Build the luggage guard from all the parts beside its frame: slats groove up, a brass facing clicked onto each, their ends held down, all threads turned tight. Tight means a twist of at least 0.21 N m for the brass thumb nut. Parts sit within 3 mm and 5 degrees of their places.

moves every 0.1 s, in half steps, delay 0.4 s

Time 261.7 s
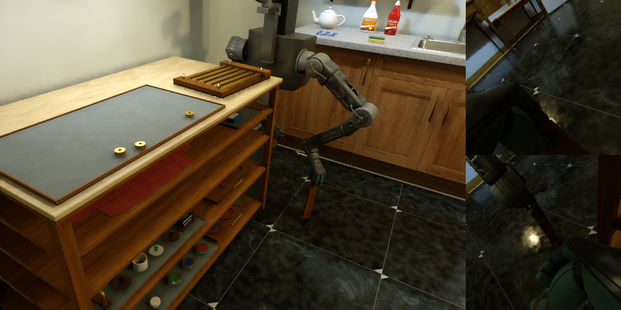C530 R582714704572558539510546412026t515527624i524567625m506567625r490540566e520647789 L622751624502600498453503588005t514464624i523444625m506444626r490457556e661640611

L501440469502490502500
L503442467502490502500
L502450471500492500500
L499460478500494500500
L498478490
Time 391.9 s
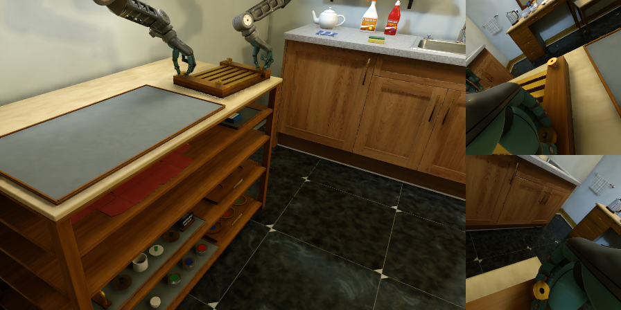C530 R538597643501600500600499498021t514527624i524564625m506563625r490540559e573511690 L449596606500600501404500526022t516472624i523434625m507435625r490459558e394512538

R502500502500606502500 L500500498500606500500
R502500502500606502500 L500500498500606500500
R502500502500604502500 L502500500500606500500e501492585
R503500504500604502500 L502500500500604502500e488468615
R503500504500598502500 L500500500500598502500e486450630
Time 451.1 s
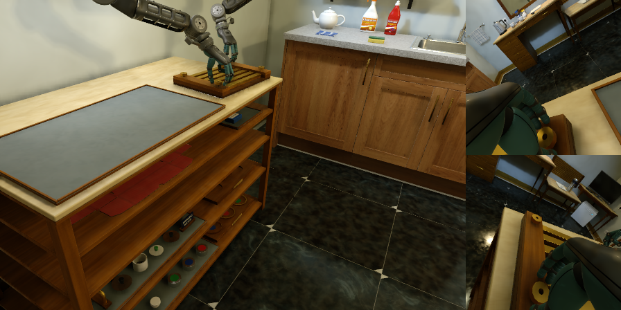C530 R500597671500600500560500420039t514520624i524574625m506574625r490540564e551497706 L488597578500600500401500517038t515480624i524427626m506427625r490460564e392514547

R500500500500416498500 L500500502500416500500e557482424
R500500500500416498500 L502500500502414502500e575482422
R500500500502414498500 L502498502502412502500
R500502500502414500500 L500498502500410500500
R502500500502436500500 L500500500500434500500
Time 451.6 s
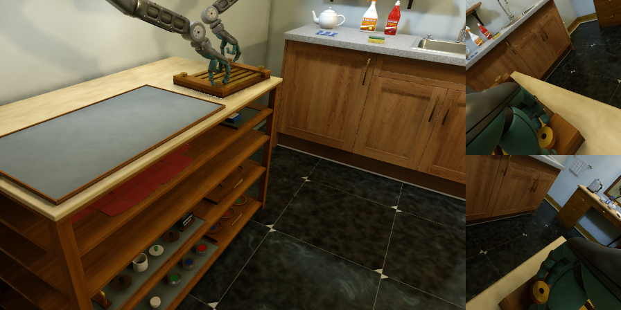C530 R500597671500600500600500491039t515520624i524573625m506574625r490540566e535496706 L487597578501600499421500439038t515480624i524427626m507427625r490459566e402507519

L500500500502468502500
R498500500500494500500
R498500500
hold
Rt500502500i500498500m500498500 Lt500497500i500503500m500502500
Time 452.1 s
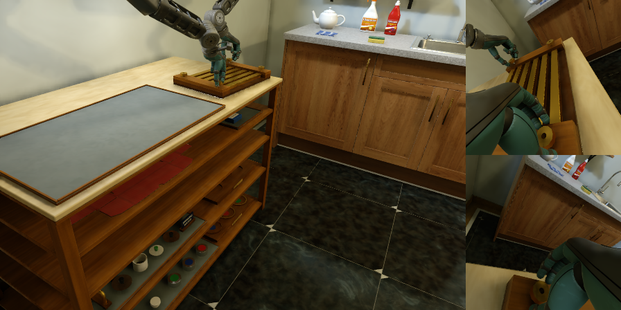C530 R501597671500600500581500559039t515520624i524573625m506574625r490540566e525493706 L487597578502600500481500402038t515480624i524427626m507427625r490459566e423502501

Rt500505500i500495500m500495500 Lt500494500i500505500m500505500
Rm500495500 Li500506500
Rt500504500i500495500m500495500 Lt500495500i500506500m500505500
Rt500504500i500495500m500495500 Lt500496500i500506500m500505500
Rt500501500i500495500m500495500 Lt501500500i500506500m500505500
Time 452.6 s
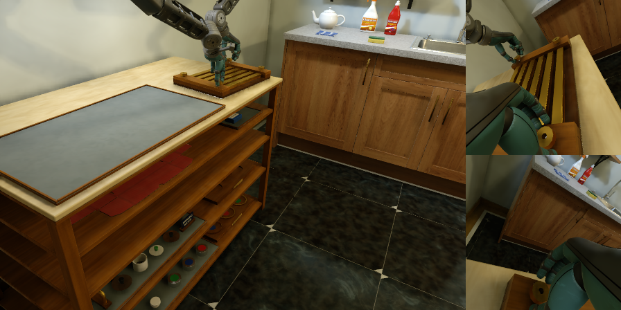C530 R500597671500600500579500561038t515520624i524573625m506573625r490540566e525493706 L487597578501600501484501401037t515479624i524427626m506427625r490459566e425502500

Rt500499500i500495500m500495500 Lt500501500i500504500m500502500
Ri499500500m500495500 Lt500494498i499502499
Rt500507499i499499499m500499499 Lt501487497i499503498m500503498r500500497
Rt501513497i499497499m500498498r500500498 Lt501483496i499506498m499505498
Rt501514497i499495499m500496498r500500497 L500500500500502500500m499506497r500500497
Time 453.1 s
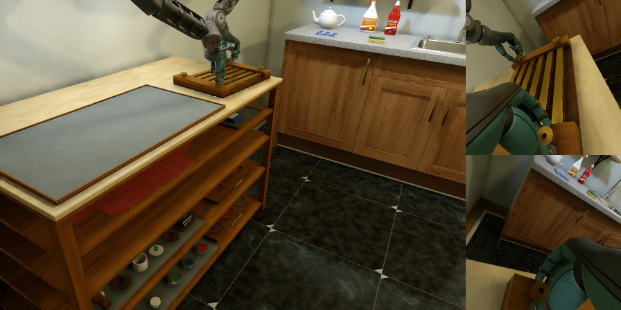C530 R500597671500600500580500561025t515525625i524565625m506565625r490540566e525493706 L487597578501600501484501401024t515474625i524436626m507434626r490459566e425502500

R500500500500526500500t501510498r500500497 L500500502498526500500i499507498r500500497
R500500500500562500500r500500497 L500500502498560500500m500507498e424516544
R500500500500582502500r500500497 L500500502500582500500i499507498r500500497
R500500500500582502500r500500497 L500500502502584500500r500500497
R500500500498578500500 L500500500500580500500e418518582
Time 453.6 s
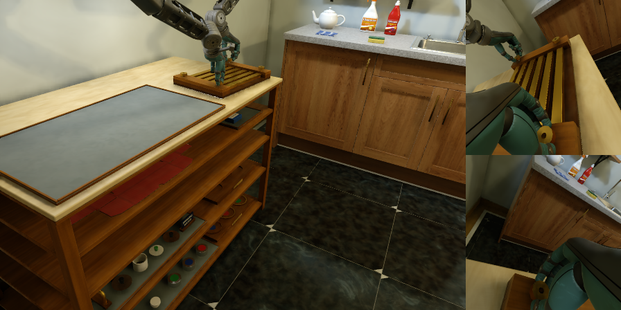C530 R500597671500600500579500561023t515527624i524565625m506564625r490540564e525493706 L487597578501600501484501401021t515472624i524436625m506435625r490459563e425502500

R500500500498578500500t501511498r500501497 L500500500500578500500m500505498r500499497e435516577
R500500500500578502500 L500500500500580498500e453516572
R502500500500578502500i500494498r500501498 L500500500500582498500e459520575
R502500500498582502500r500501498 L502500502500586498500t499486496r500499499
R502500500498594502500t502511497e565498502 L502500502500596498500
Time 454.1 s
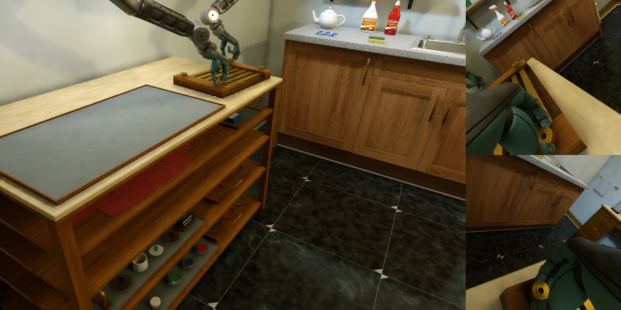C530 R500597671500600500600500502023t515527624i523565626m506564625r490540560e534497706 L487597578499600500429500430021t516472624i524437625m506436625r490459558e404506516

R502500502498606500500 L502500502500606498500e477532635
R502500502498612500500t502513497m499495498r500501500 L502500502500614498500
R502500502500614502500t502515496i498494498m499494497 L504500501500620498500
R502500502500616502500e599484487 L504500501500622500500
R504500501500618502500 L504500501500620500500
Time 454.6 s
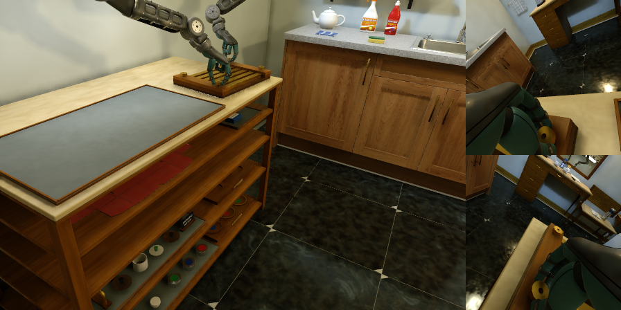C530 R500597670500600501574500433022t515526625i524564625m507563625r490542556e547498706 L487597578500600501400500497021t515472624i524437625m506435625r490458556e393512539

R504500501500618502500i499493498 L504500501500620500500
R504500499501608504500 L504500501500612500500
R504500499501570504500 L504498501500572500500
L504498501498530502500
hold
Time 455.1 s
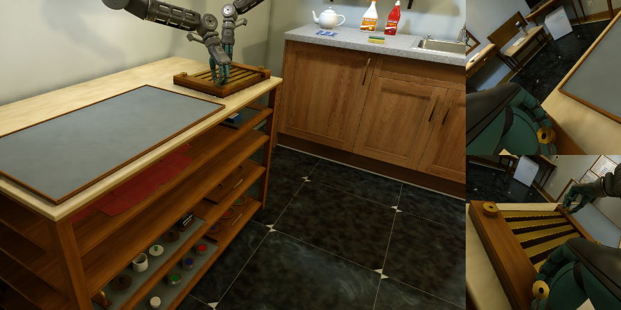C530 R500597671502600500481501402022t514527624i524564625m506563625r490543556e570495703 L487597578501600501446499584021t516472624i524437625m506436625r490458556e398520574

L504500499
Rt503510498i499494499m500494498 Lt499489497i499505498m500505498r500499500
R502500500500498500500t501503499i500498499m500498499 L504500499500498498500t500496499i500502499m500502499r500499500
R502500500500492500500t500499500i500501500m500501500 L504500499500492498500t500501500i500499500m500499500r500501500
R502500500500474500500t500497500i500503500m500503500 L504498499500474500500t500503500i500497500m500497500r500501500
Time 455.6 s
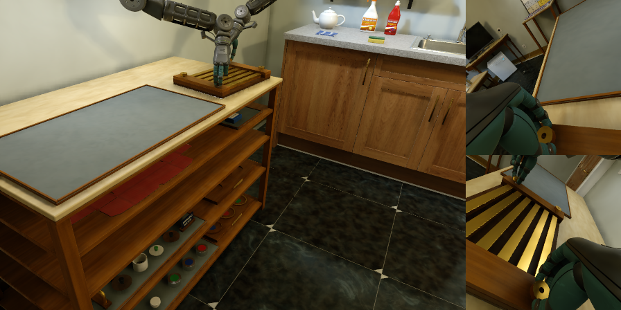C530 R500597671501600500434500425022t514528624i524565625m506564625r490543556e582493700 L487597578500600500497500600021t516472624i524437625m506435625r490458556e408522590

R502500500500452498500t500495500i500505500m500505500e466504515 L504500499500452500500t500505500i500495500m500495500
R500500498500424498500t500494500i500508500m500508500r500498504 L500500498500426500500t499507500i499490500m500493500r500501504
R498500498500404500500t501496500i500505500m501508500r500499505 L498500498500404500500t499505500r500501505
R497500496500394500500m501504500r500499505 L498500498500394500500t499502500i500496500r500501505
R500500498502390498500r500499505e406514519 L500500498500390500500r500501506
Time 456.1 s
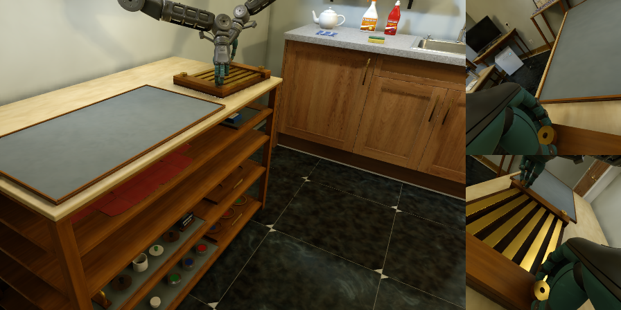C530 R500597671500600500444500417027t514525624i524567625m506567625r490543556e580493700 L488597578501600500485500599026t516475624i524434625m506433625r490458556e406522588

R498500500502390498500m500499500r500499505 L500500500500390500500i500501500r500501505
R498500500502390498500 L498500500500390500500
R502500498501392496500m500499500e410504506 L500500500500392500500
R500500500502394498500 L502500500500396500500r500500501
R498500502502402498500 L500500500500404500500
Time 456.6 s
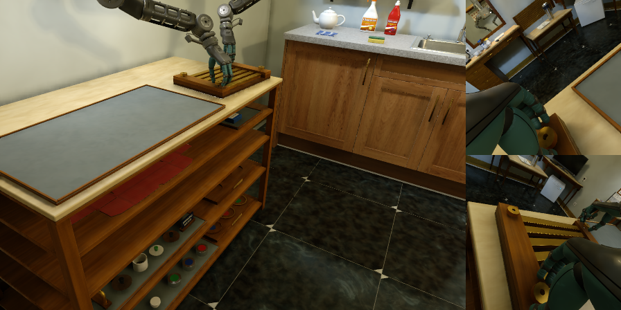C530 R500597670500600500528500404039t515520624i524573625m506574625r490541563e563497705 L488597578500600500414500552039t515480624i524426625m506427625r490460564e394518562

R502500500502410498500 L500500500502410500500e549472387
R502500498502416498500 L500500498502414502500e552474405
R500500500502418498500 L502500498500418502500e556480420
R498500502502418500500 L502500502500418502500e562484430
R500500500502416500500 L502500502502416502500
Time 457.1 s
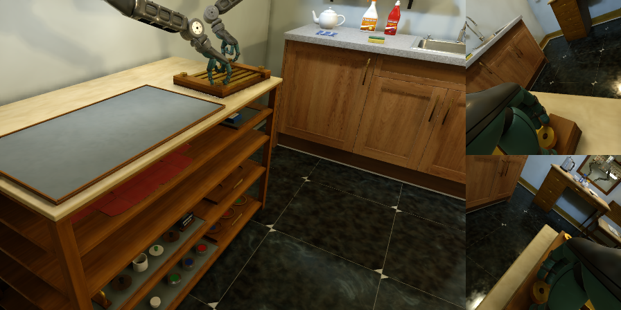C530 R500597671500600500593500464038t515520624i524573625m506573625r490541566e542498706 L487597578500600499407500464038t515480624i524426625m506427625r490460566e396510530

R502500500502414498500 L502500502502412502500e601482423
R500502500502422498500 L500500498500420502500
R498500500500454500500 L498500500500450502500
R500500502500484500500 L498500502
R500500500
